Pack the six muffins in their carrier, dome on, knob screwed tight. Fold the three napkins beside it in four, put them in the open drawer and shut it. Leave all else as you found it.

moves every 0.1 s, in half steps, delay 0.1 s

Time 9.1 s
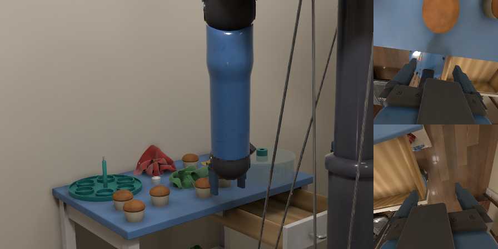C512 R631647692500600501582500557094e614598614 L530642651500600500582500557094e527596572

hold
R500494500 L500494500
R500482500e500484500 L500484500e500484500
R500468500e500466500 L500468500e500466500
R500456500e500458500 L500456500e500458500
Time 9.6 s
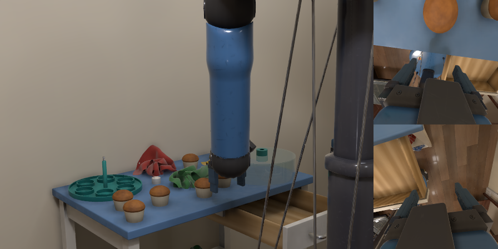C512 R631643692500600501582500557094e614594614 L530638651500600500582500557094e527592573

R500450500e500460500 L502450499e500458500
R500452500e500460500 L502452499e500460500
R500458500e500460500 L500458500e500460500
R500462500e500460500 L500460500e500460500
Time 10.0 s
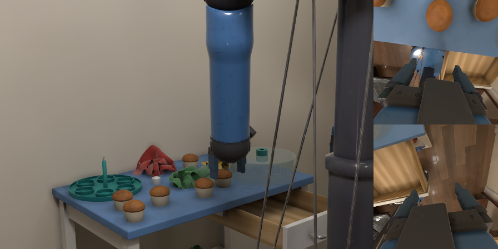C512 R631633692500600501582500557094e614585614 L530627651500600500582500557094e527583573

R500462500e500460500 L500462500e500460500
R500460500e500460500 L500460500e500460500
R500460500e500460500 L500462500e500460500
R500470500e500460497 L500470500e500460497
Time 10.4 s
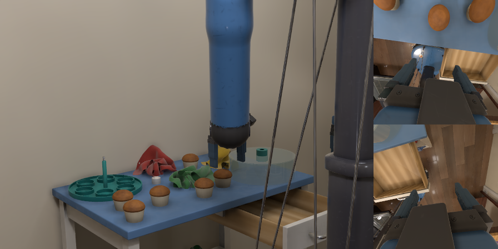C512 R631624692500600501582500557094e614576614 L530618651500600500582500557094e527574573

R499486498e500474497 L499486498e500474497
hold
R500500500 L500500500
hold
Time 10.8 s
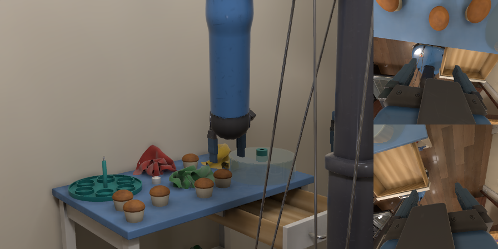C512 R630623692500600501582500557094e614573614 L530617651500600500582500557094e527571572

hold
R487478503505500503500 L490486498504500502500
R471456509512500508500 L479472494508500506500
R457438511516500512500 L468460491511500509500
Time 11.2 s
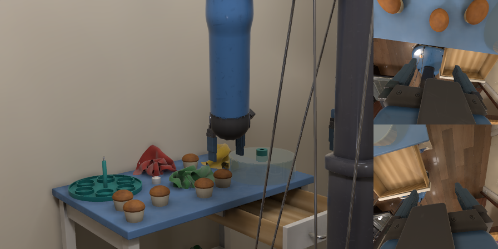C512 R628619693498600504582499557094e614573614 L529615651499600502582500557094e527571572

R448426513520500514500 L460452490514500509500
R442422516523500517500 L457450490514500509500
R435426514522500516500 L458448491514500509500
R430438511516500512500 L459450493514500509500
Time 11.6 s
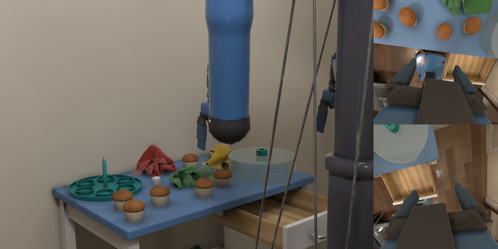C512 R617603696487597520582500557094e614572610 L520604649492599512582500557094e526572567

R423446509511500509500 L461450492514500509500
R417452506508500506500 L459450493515500511500
R416456504508500506500 L459450493514500509500
R420460503508500506500 L462454493511500509500
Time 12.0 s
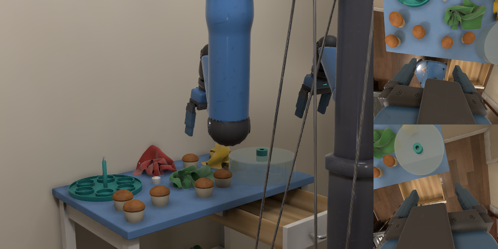C512 R599591697481594528582500557094e615572610 L511593647485596523582500557094e525572563

R430466502507500505500 L468458494511500509500
R446474502504500505500 L475468493509500508500
R463482503503500503500 L482478495507500505500
R482490500 L492488499
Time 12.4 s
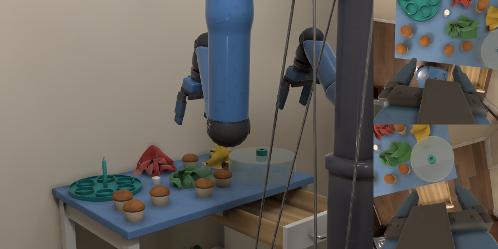C512 R584584698479592532582500557094e615573614 L504584646479593531583500557094e525572560

hold
hold
hold
hold
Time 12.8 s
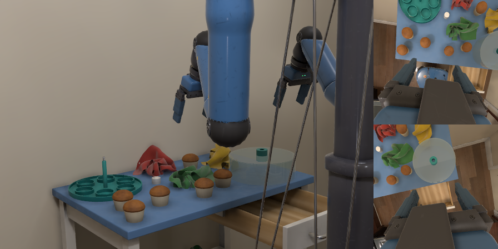C512 R584584698478592532582500557094e615573614 L504584646479593531582500557094e525572561

hold
R500500500501500502500 B501500500
B503499500
B504499500
B505498500
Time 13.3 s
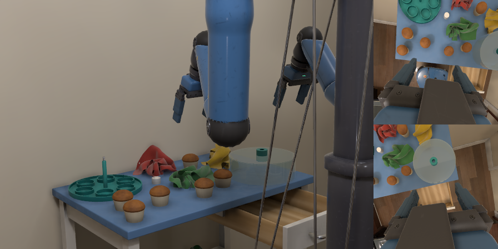C512 R583584698477592533582500557094e615573615 L504584647479593531582500557094e525572562

B505498500
B506498500
R500498500 B507498500
B508498500
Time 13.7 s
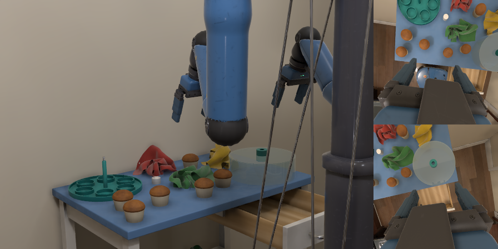C512 R583584701478592533582500557094e614573617 L503584649479593531582500557094e524572564

B508497499
B508497499
L500500500 B509497500
B510497500
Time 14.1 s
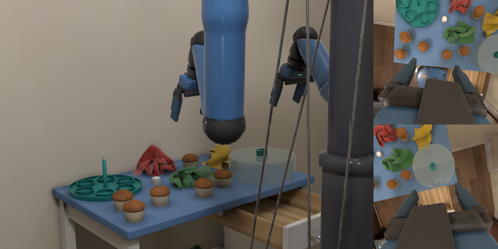C512 R581584705478592533582500557094e613573621 L502584653479593531583500556094e523572568

B510497500
B509497500
B509497500
B510497500
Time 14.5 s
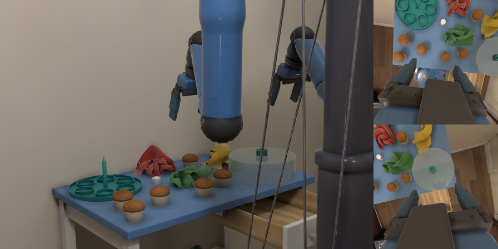C512 R580584710478592533582500557094e612573626 L500584658479593531583500556094e522572573

B510497500
B510497499
B509497499
B509497500
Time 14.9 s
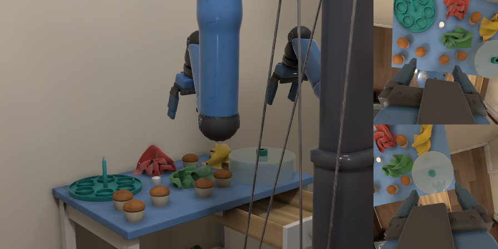C512 R579584714478592533583500556094e610573630 L499584662479593531583500556094e520572577

B508497500
B507498500
B506498500
B506498500
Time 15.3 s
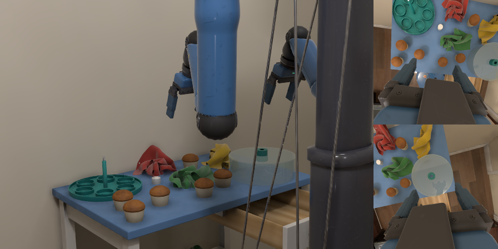C512 R578584717478592533583500557094e609573633 L498584666479593531583500556094e519572580

B506498500
B505499500
B503499500
B502499500
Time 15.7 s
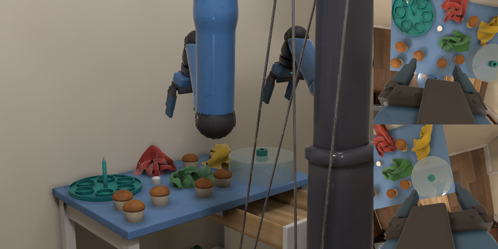C512 R577584720478592533583500556094e609573636 L498584668479593531583500556094e518572583

hold
hold
B501500500
hold
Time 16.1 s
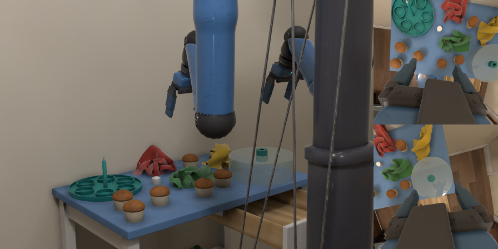C512 R577584720478592533583500556094e609573636 L498584668479593531583500556094e518572583

B502500500
hold
B503499500
B503498500
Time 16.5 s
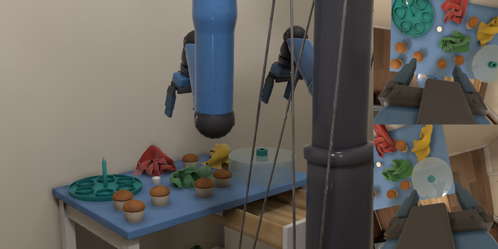C512 R577584721478592533583500556094e608573637 L497584669479593531583500556094e518572584

B504498500
B504499499
B504499499
B504499500
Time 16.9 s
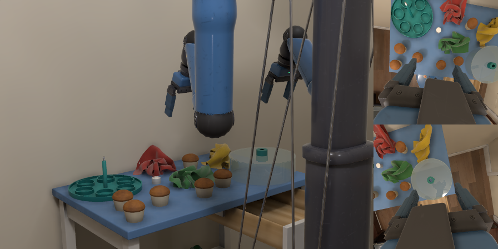C512 R577584722478592533583500556094e608573638 L497584671479593531583500556094e518572586

B505499500
B505499500
B505498500
B505498500
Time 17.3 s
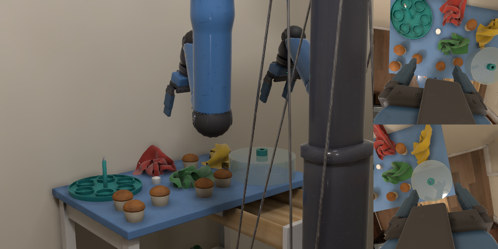C512 R576584724478592533583500556094e607573641 L496584673479593531583500556094e517572588

B505498500
B504498500
B504499500
B505499500
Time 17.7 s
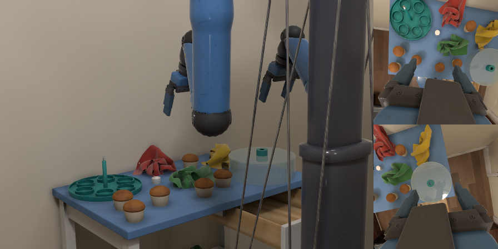C512 R576584726478592533583500556094e607573643 L496584675479593531583500556094e516572590

B505499500
B504499500
B503499500
B503499500
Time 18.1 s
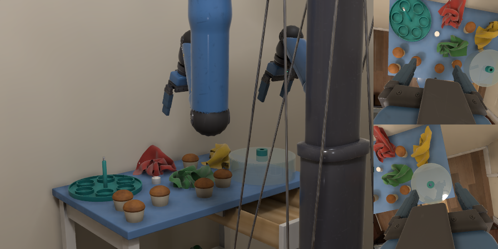C512 R575584728478592533583500556094e606573644 L495584676479593531583500556094e516572592

hold
B501499500
hold
B501500500
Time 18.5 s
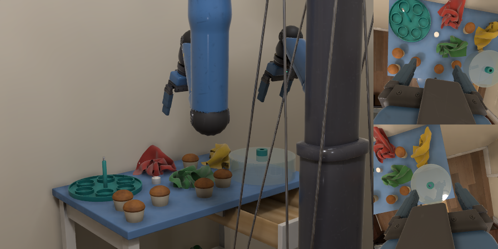C512 R575584729478592533583500556094e606573645 L495584677479593531583500556094e516572592

hold
hold
hold
B498500500
B493500500
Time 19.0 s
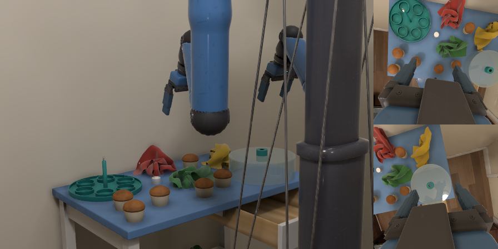C512 R575584729478592533583500556094e606573645 L495584677479593531583500556094e516572592

B490500500
B493500500
hold
hold
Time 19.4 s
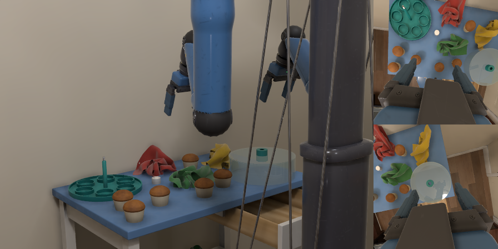C512 R577583726478592533583500556094e607573643 L497584674479593531583500556094e517572590

hold
hold
hold
hold
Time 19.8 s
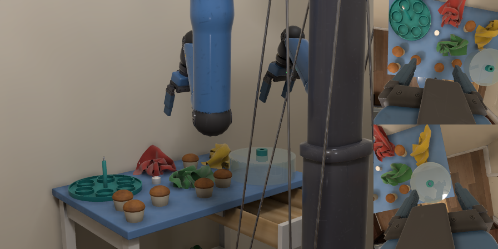C512 R576584727478592532583500556094e607573643 L496584676479593531583500556094e517572590

hold
hold
hold
hold
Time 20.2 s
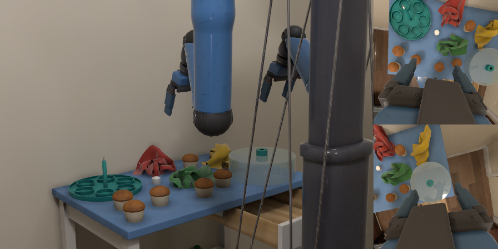C512 R576584726478592533583500556094e607573643 L497584675479593531583500556094e517572590

R498508501e500508500 L498508501e500508500
R500520500e500520500 L500520500e500520500
R502532499e500534500 L502532499e500534500
R502542499e502540499 L502542499e500540500
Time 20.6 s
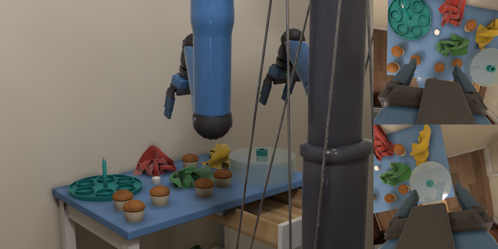C512 R576588727478592533583500556094e607577643 L496588675479593531583500556094e517576590

R500552500e500542494 L500552500e500542494
R498550501e502540496 L498550501e500542494
R500542500e502540499 L498542501e502540499
R500538500e500540500 L500538500e500540500
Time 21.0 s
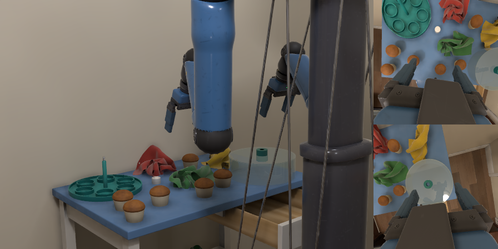C512 R576599727478592533583500556094e608586642 L496599675479593531583500556094e517586589

R500538500e500540500 L502538499e500540500
R500538500e500540500 L502536499e500540500
R502536499e500540500 L500536500e500540503
R500538500e500540500 L498538501e500540503
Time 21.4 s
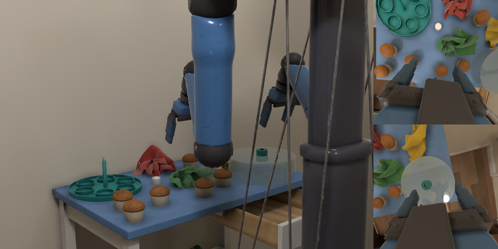C512 R576608727478592533583500556094e608595642 L497608675479593531583500556094e517595589

R500540500e500540500 L500540500e500540500
R500540500e500540500 L500538500e500540500
R500534500e500540503 L500534500e500540503
R500524500e497540508 L500526500e499540508
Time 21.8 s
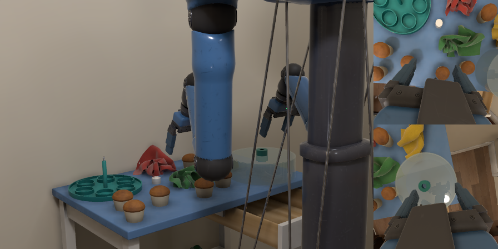C512 R576616727478592533583500556094e608604642 L496617675479593531583500556094e517604589

R499512498e498524507 L500512500e500524506
hold
R500500500
hold
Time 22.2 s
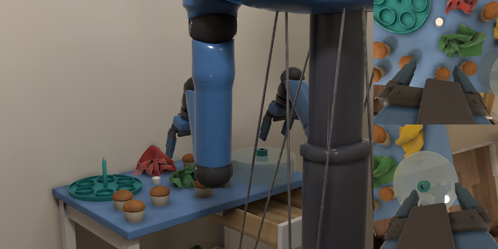C512 R576618727478592533583500556094e607607643 L496618675479593531583500556094e517607590

hold
L483504486499506498490
L461504470497514500500
L443504456497518500500
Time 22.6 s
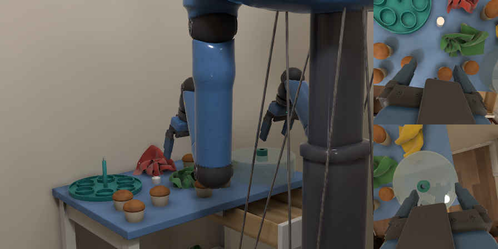C512 R576618727478592533583500556094e607607643 L492619672481593531586500552094e517607588

L433504450496522498500
L430506447496524498500
L430506447496524498500
L430508447494524500500
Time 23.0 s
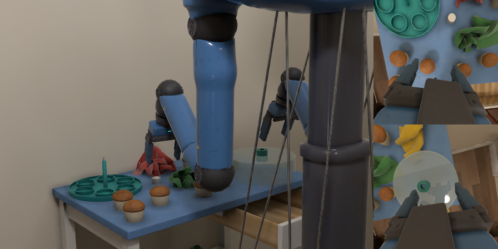C512 R576618727478592533583500556094e607607643 L477620660489594531593499535084e518607584

L428510448496524501500
L431516451496526501500
L434522454494528500500
L442528461494526500500
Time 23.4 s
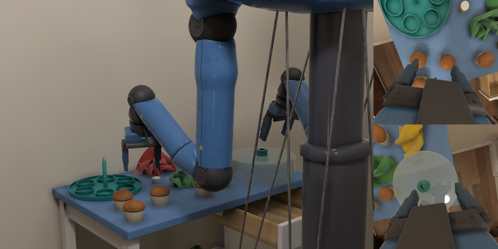C512 R576618727478592533583500556094e607607643 L462623649496595530599500516084e516607585

L450530470496524501500
L463526479496520501500
L474518485496514501500
L488508492498508501500
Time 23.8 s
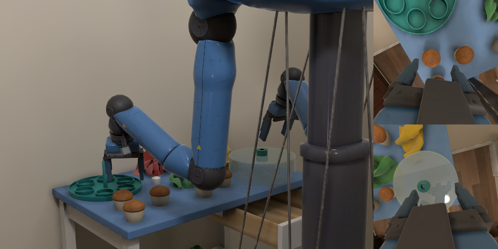C512 R576618727478592533583500556094e607607643 L453629644500596528600500500084e513607587

hold
L502500499
hold
L500504500
